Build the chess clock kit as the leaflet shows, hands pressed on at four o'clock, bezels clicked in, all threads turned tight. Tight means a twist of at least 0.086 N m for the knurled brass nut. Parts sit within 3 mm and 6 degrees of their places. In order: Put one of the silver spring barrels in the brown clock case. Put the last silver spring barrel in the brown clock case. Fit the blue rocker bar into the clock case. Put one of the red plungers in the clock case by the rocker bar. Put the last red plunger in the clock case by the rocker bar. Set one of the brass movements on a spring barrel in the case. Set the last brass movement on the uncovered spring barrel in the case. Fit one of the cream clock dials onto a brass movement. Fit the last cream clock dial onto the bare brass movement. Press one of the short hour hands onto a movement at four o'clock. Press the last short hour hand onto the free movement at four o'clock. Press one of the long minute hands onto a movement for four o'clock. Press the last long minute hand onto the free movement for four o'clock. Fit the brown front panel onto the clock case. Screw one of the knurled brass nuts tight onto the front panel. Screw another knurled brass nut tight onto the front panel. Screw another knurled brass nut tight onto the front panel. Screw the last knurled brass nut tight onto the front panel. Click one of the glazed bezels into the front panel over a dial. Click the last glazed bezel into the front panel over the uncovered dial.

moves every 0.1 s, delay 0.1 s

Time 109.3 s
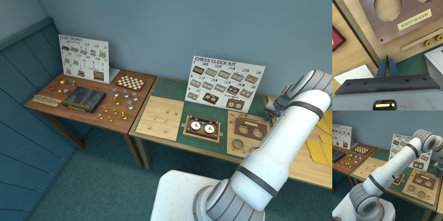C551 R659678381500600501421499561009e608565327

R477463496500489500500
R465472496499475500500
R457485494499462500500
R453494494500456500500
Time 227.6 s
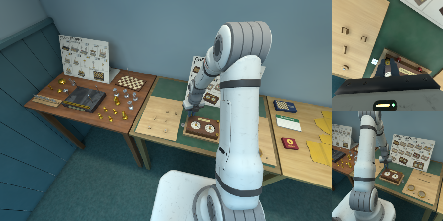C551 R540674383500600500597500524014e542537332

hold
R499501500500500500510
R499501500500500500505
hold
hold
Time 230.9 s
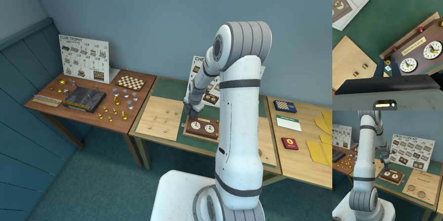C551 R540674383500600500585500448019e543537332

R501500500500448500500
R500499500500467500500
R500499499
hold
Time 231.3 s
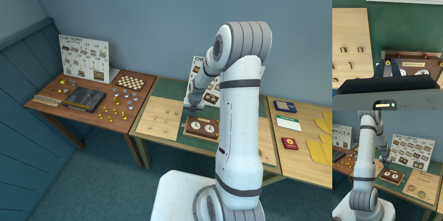C551 R540673383500600500599500485019e543537332

hold
R500500500500500500490
hold
hold
R500500500
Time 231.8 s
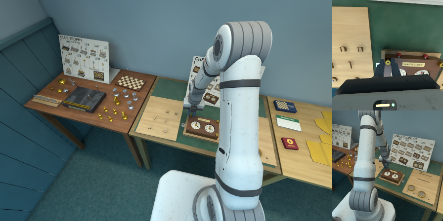C551 R541674383500600500599500485014e542537332

hold
hold
R499500500500504500495
R499501500500524500500
R499501500500545500500
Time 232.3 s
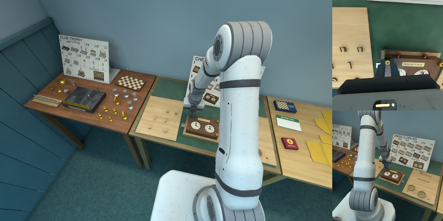C551 R540674383500600500596500471014e542537332

R499501500500554500500
R499501500500556500500
R499501500500557500500
R499501500500558500500
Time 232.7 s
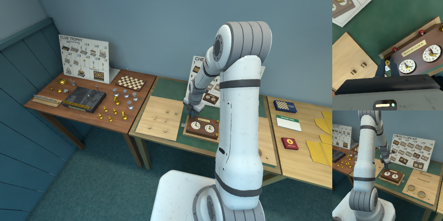C551 R541674383500600500545500411014e542537332

R499501500500558500500
R499501500500557500500
R499501500500557500500
R499501500500557500500
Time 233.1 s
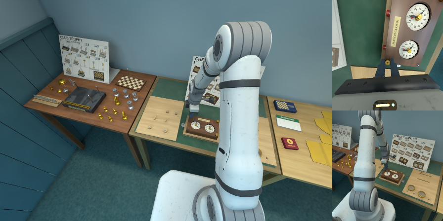C551 R541674383500600499473500404014e542537332

R499501500500557500500
R499501500501557500500
R499501500501558500500
R499501500500558500500
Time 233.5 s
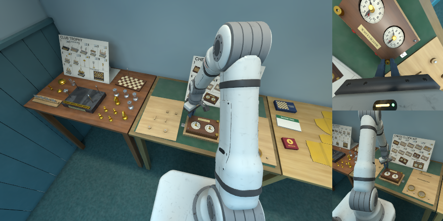C551 R541674383500600500410500456014e542537332

R499501500500557500500
R499501500500557500500
R499501500500557500500
R499501500500557500500
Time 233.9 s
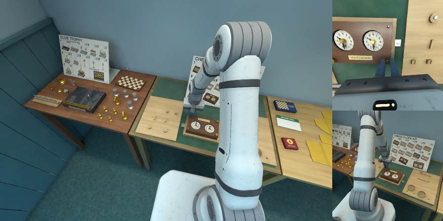C551 R540674383500600500412501548014e542537332

R499501500500557500500
R499501500501558500500
R499501500501558500500
R499501500500557500500
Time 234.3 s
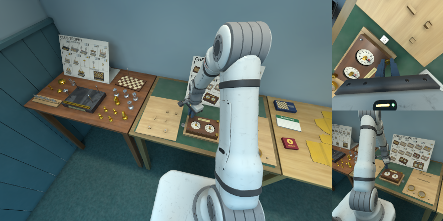C551 R541674383501600500468500595014e542537332

R499501500500557500500
R499501500501557500500
R499501500501557500500
R499501500501557500500
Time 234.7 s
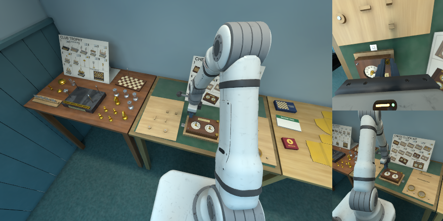C551 R540674383501600500558500582014e542537332

R499501500500557500500
R499501500500553500500
R499501500501534500500
R499501500501513500500
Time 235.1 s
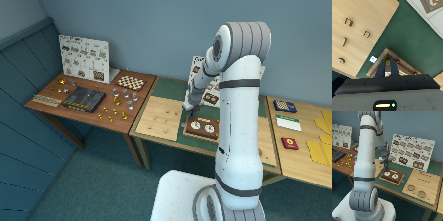C551 R540674383501600500597499525014e542537332

hold
hold
R499501500500500500510
R499501500500500500505
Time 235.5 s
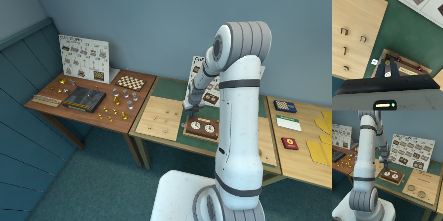C551 R540674383501600500597499523019e542537332

hold
hold
hold
hold
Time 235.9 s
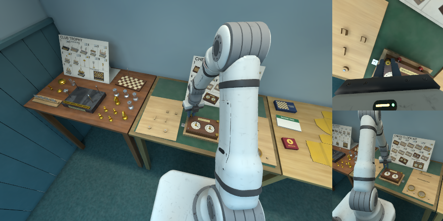C551 R540674383501600500597499523019e542537332

R501499500500488500500
R501499500500465500500
R500499500499449500500
R500500500499444500500
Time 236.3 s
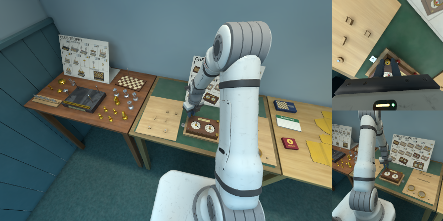C551 R540674383501600500571500570019e542537332

R500500500500444500500
R500500500500444501500
R500499500499443500500
R500500500499443500500
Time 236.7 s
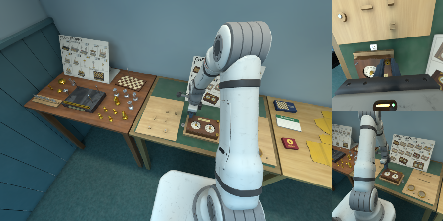C551 R540674383501600500494500600019e542537332

R500500500500444500500
R500500499500444500500
R500499499500443500500
R500500500499443500500
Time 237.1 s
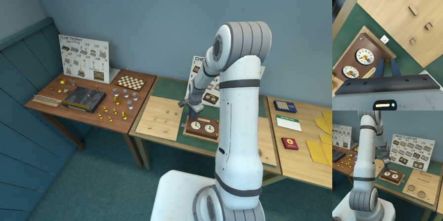C551 R540674383500600500429500570019e542537332

R500500500499443500500
R500500500500443500500
R500499500500444500500
R500500500500444500500
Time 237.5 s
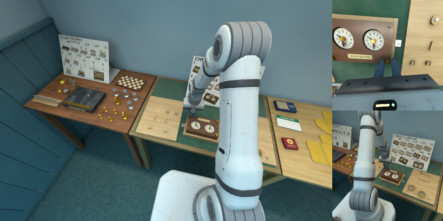C551 R540674383500600500401500483019e542537332

R500500500500443500500
R500500500499443500500
R500499500499444500500
R500500500500444500500
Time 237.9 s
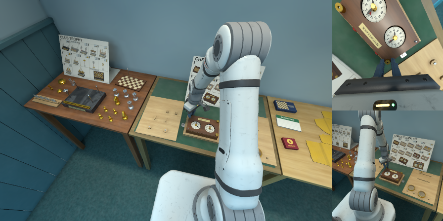C551 R540674383500600499439500421019e542537332

R500500500500443500500
R500500499500443500500
R500500500500443500500
R500500500500444500500
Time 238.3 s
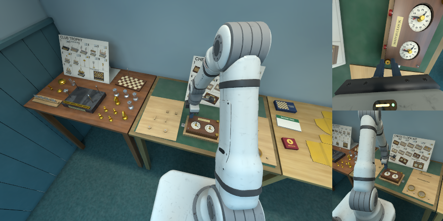C551 R540674383500600500529500404019e542537332

R500500500500444500500
R500500500500443500500
R500499500500443500500
R500499500500444500500
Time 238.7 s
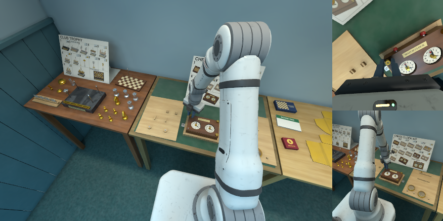C551 R540674383500600500591500458019e542537332

R500500499500456500500
R500500499500478500500
R500500500
hold
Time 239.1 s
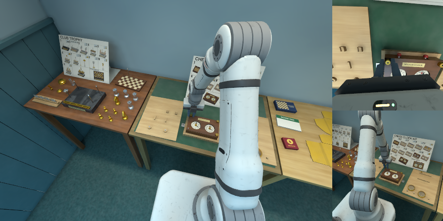C551 R540674383500600500599500487019e542537332

hold
R500500500500500500490
hold
hold
hold
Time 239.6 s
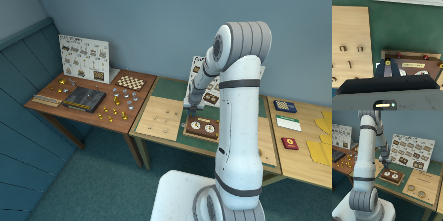C551 R541674383500600500599500487014e542537332

hold
hold
R499500500500513500500
R499500500500535500500
R499500500500551500500
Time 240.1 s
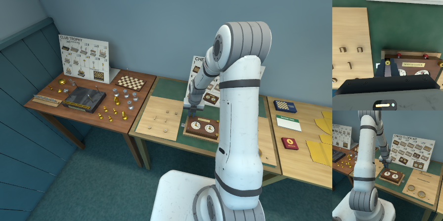C551 R541674383500600500593500464014e542537332

R499500500500557500500
R499500500500557500500
R499500500500557500500
R499500500501557500500
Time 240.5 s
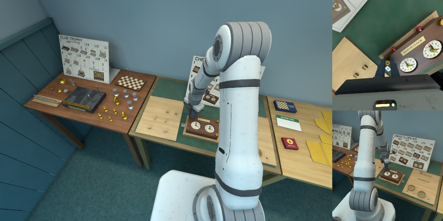C551 R541674383500600500536499407014e542537332

R499500500501557500500
R499500500500558500500
R499500500500558500500
R499500500500557500500
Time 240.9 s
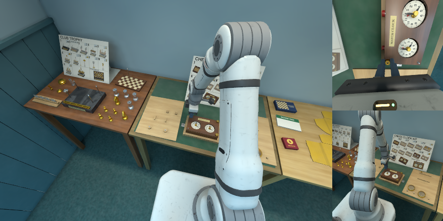C551 R541674383501600500463500407014e542537332

R499500501501557500500
R499500501501557500500
R499500501501557500500
R499500501501557500500
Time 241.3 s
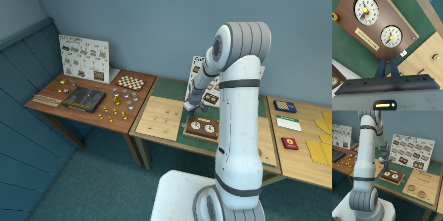C551 R541674383501600499406500465014e542537332

R499500501501558500500
R499500501501558500500
R499500501501557500500
R500500501501557500500
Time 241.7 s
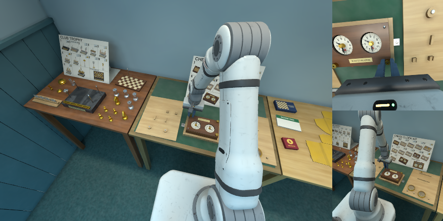C551 R540674383501600499412501547014e542537332

R500500501501557500500
R500500501501557500500
R500500501501557500500
R500500500501557500500
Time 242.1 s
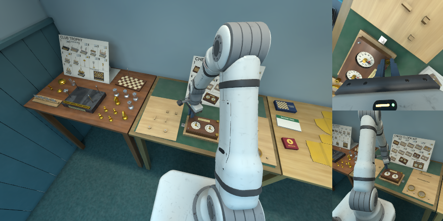C551 R541674383501600499488501599014e542537332

R500500500501556500500
R500500500501556500500
R500500500501557500500
R500500500501557500500
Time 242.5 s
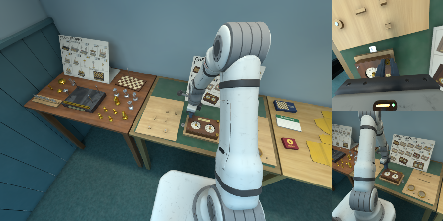C551 R541674383500600500558500582014e542537332

R500500500501557500500
R500500500500544500500
R500500500500521500500
hold
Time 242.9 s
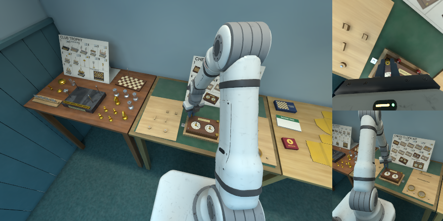C551 R541674383500600500597500525014e543537332

R500500500500501500500
hold
hold
R500500500500500500510
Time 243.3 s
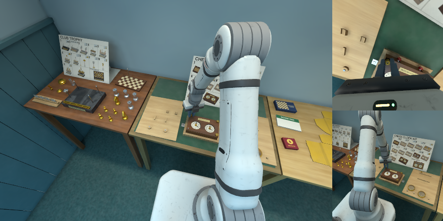C551 R541674383500600500597500523014e543537332

R500500500500500500505
hold
hold
R500500500500487500500
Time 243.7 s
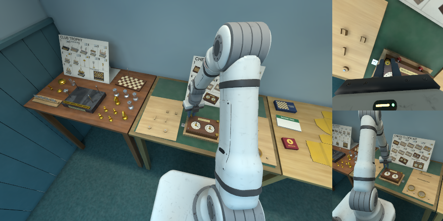C551 R541674383500600500597500525019e543537332

R500499500500465500500
R499498500500449500500
R499498499500444500500
R500500499500443500500
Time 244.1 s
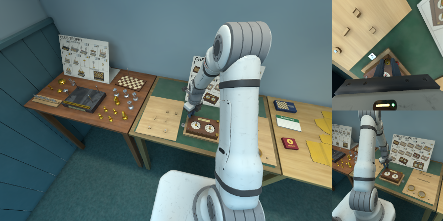C551 R540674383500600500563500578019e542537332

R501500500500444500500
R500500500499444500500
R500500500499443500500
R500500500500443500500
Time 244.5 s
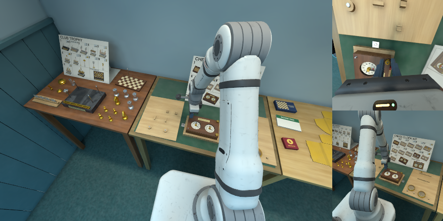C551 R540674383500600500484500599019e542537332

R500500500500444500500
R500499500500444500500
R500500500499443500500
R500500500499443500500
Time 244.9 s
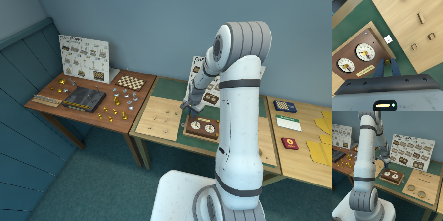C551 R540674383500600500416500554019e542537332

R500500500500444500500
R500499500500444500500
R500499499500443500500
R500500500500443500500
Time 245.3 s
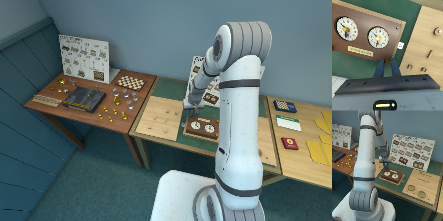C551 R540674383500600500404500473019e542537332

R500500500500444500500
R500500500499444500500
R500500500499444500500
R500500500500443500500
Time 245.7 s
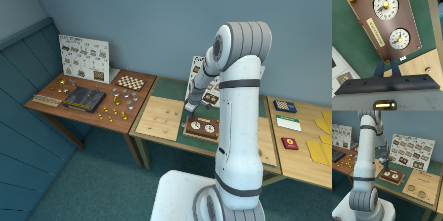C551 R540674383500600499466499406019e543537332

R500500500500443500500
R500499499500444500500
R500500500500444500500
R500500500500443500500
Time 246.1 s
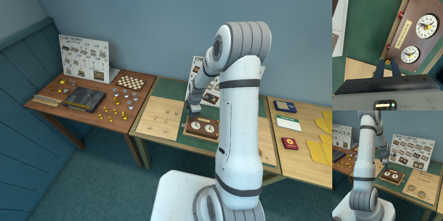C551 R540674383500600500548500412019e542537332

R500500500500443500500
R500499500500444500500
R500499500500444500500
R500500500500456500500
